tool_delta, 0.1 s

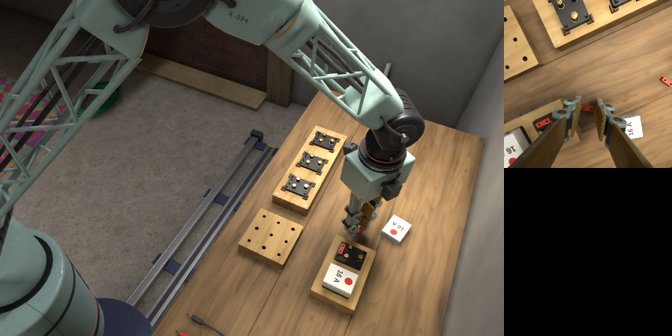R 258 836 553, 0 100 0, 87 0 49, 27. Base. Camera 886, 0 75 66, 100 0 0

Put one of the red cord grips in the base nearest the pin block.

R529489468500500490490 B500500500
